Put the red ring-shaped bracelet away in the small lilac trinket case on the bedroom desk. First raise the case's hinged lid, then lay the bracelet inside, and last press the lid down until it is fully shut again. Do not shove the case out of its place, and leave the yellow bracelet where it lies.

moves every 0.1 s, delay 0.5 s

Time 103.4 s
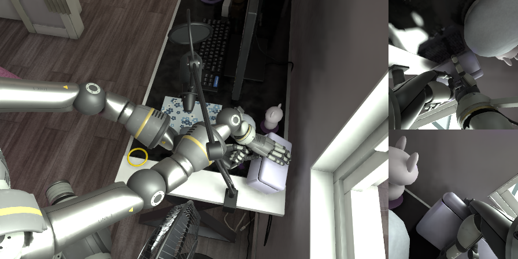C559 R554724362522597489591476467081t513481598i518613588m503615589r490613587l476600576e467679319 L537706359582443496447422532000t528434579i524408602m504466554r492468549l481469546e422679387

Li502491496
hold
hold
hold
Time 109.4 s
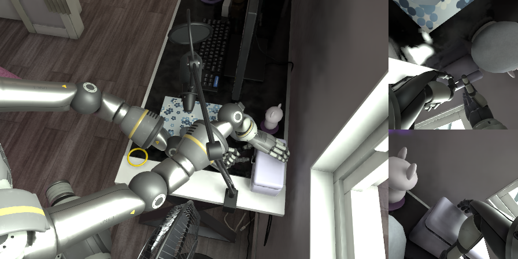C559 R553720363517598489593481470081t513476595i518604594m503606594r490605593l476600575e467680318 L532714361585447496450419531000t528434579i525407602m504466554r492468549l481469546e417684391

Rt501521507i500484507
hold
Rt500482492i501500500m501499501
L500501500
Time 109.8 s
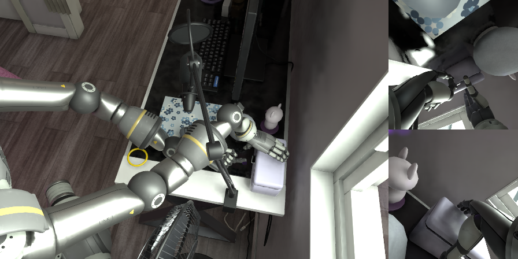C559 R553720363519598489593479470081t513477596i517604595m503606596r490603595l477597578e467680318 L530715361585448496451418531000t528434579i524407602m504466554r492468549l481469546e416685392

Rt499480492 L498500500
hold
Ri501496502m501495503
Ri501495503r500499500
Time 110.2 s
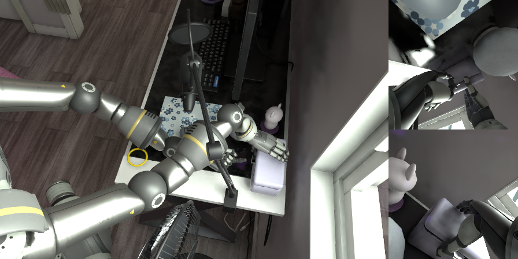C559 R554720363520597489593478470081t513500605i517601597m503602597r490603595l477598578e467680318 L530715361585448496451418531000t528434579i524407602m504466554r492468549l481469546e416685392

Rm501494504
R499507499t500498499i501496502m501495503r499500499l499502498
R499503499500500501500m501494502r500501499
R502499499t500501501i501495503m501494503r500499501l499500500
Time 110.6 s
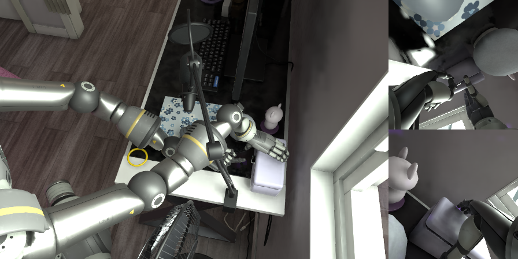C559 R554720363519597489593478470081t513478597i517604595m503605596r490603595l477598578e467680318 L529715361585448496451418531000t528434579i524407602m504466554r492468549l481469546e415685393

R507498497500501503500t500505502i500496502m500496501
R511498495499502505500t501514506i500493503m500495501 L500500500
R511502495499502505500t501520507i499490504m500494501r500495504l500497503
R507504497500501503500t501519506i499491504m500495502r500500501l500501499
R502508498t500511503i500496502m500498501r500495503l500497502
R500510499t500485495i500506498m500504500r500502498l500502498
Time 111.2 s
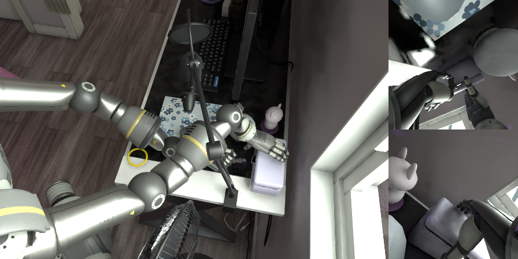C559 R554719363520597488593477470081t512476596i518602596m503603597r490603594l476598578e467680318 L530715361585448496451418531000t528434579i524407602m504466554r492468549l481469546e415685393

R500511499t500481492i501507497m500505499
R500509500t500496499i500500501m500501500r500497502l500499501
R499503501t500513504i500496502m500498501
R497501501t500511505i500496502m500498501
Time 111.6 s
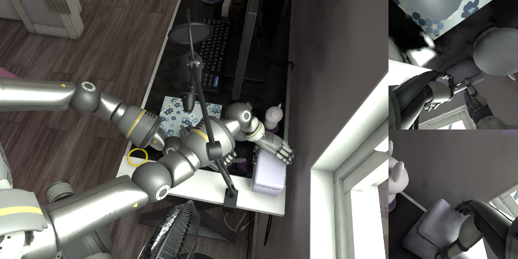C559 R558719361514598487593482468081t513492602i517595600m504597599r490599597l476595580e470672321 L530715361585448496451418531000t528434579i524407602m504466554r492468549l481469546e415685393

R496502501r500498501
R496502501i500496502r500495502
R495502501t500505501i500495502m500499500
R495502501t500506502i500493503m500498501r500496501l500499501
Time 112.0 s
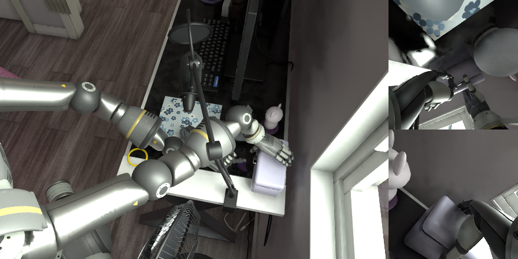C559 R558722361514598487593483468081t513478597i518601597m503600599r490600596l477595581e471671321 L530715361585448496451418531000t528434579i524407602m504466554r492468549l481469546e415685393

R496502501t500508502i500493503m500497501
R497502501t500508502i500493503
Rt500509503i500492504m500498501r500499500l500499501
R499502500t500509502i500491504m500498501
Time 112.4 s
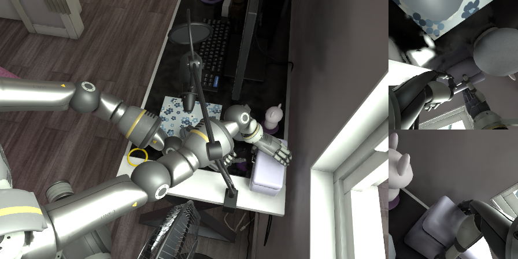C559 R557722361514598487593482468081t513487601i518600598m503598600r490598598l477593583e470673321 L530715361585448496451418531000t528434579i524407602m504466554r492468549l481469546e415685393

Rt500509502i500489504m500497501l500499501
Rt500511502i500487505m500496501l500499501
Rt500511502i500487505r500498501
Rt500513502i500487505
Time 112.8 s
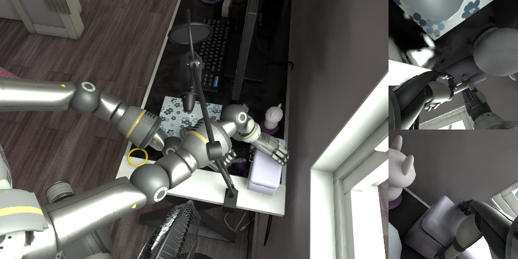C559 R555722362514598487593482468081t513490602i517598598m504596601r490597598l477592583e469675320 L530715361585448496451418531000t528434579i524407602m504466554r492468549l481469546e415685393

hold
Rt501515502i500486505m500496501r500497501
Rt501516502i500485505 L502500500
Rt501517503i500484506m500495501 L506498498
Rt500519502i500483506l500499501 L510496497
Rt500521502m500495501 L510496498
R499504500t501522502i500482506 L507496498
R499505499501500501500t501523502i500481506m500494501 L504496499
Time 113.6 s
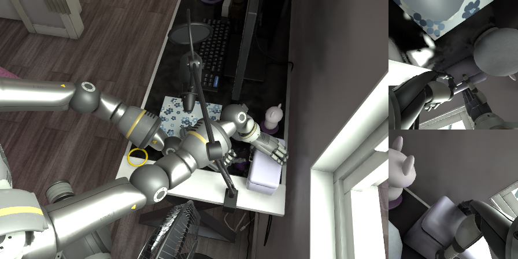C559 R555722362515598487593482468081t513493603i517597599m504594602r490597598l477590584e469675320 L530715361585448496451418531000t528434579i524407602m504466554r492468549l481469546e415685393

R499506499t501525502i500480506 L503495499
R499507499500500502500 L502494500
R499508499t501527501i500479506m500493501 L501492500
R499510498500501503500t501528501i500478506r500497501 L502491500i499501500
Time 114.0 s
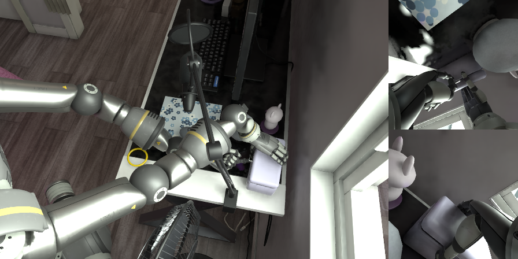C559 R555722362515598487593482468081t513493603i517597599m504594602r490596598l477590585e469675320 L533713360585448496451418531000t528434579i524407602m504466554r492468549l481469546e418684390

R499511498t501529501i500477507 L502491500
R499512498t501530501m500492502 L502491500
R498512497500500503500t502532500i500476506 L502492500
Rt502534500i500478506m500491502 Li497510505
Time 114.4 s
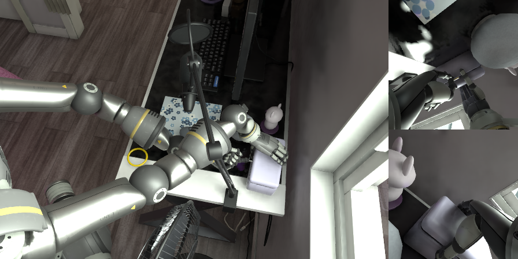C559 R555722362514598488593483468081t513493603i517597599m504594602r490596598l477590585e469675320 L534711359585448496452418531000t528434579i525405601m504466554r492468549l481469546e418683390

R498513498500500502500t502535499i500477506 Li496513506
Li496515507
Li496516508
L502497499i495519508
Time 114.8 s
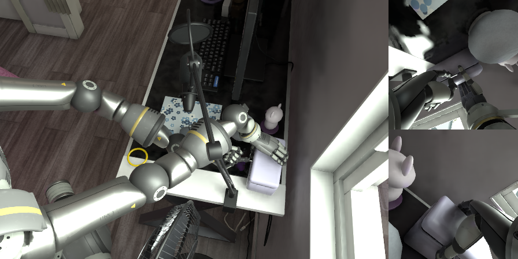C559 R555722362513598488593484468081t512494603i517598599m504594602r490596598l477590584e469674321 L534708359586449496452418531000t528434579i527397596m504466554r492468549l481469546e418682392

R498514497 L502495499i495520508
L503492499i494521509
R498515497500500503500 L503490499i494523509
R497516497 L503490499i494525510
Li493527511
R496517497 Li493531511
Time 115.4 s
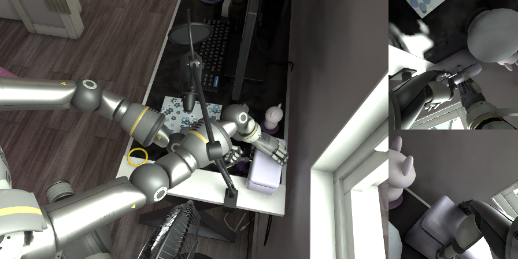C559 R555722362513599489593484468081t512495604i517597599m503594602r490597598l477591584e469674320 L534708359586449496452418531000t528434579i527396596m504466554r492468549l481469546e418682392

Li493532512
Li492535512
Li492536512
R496517497e494506503 Li492538511
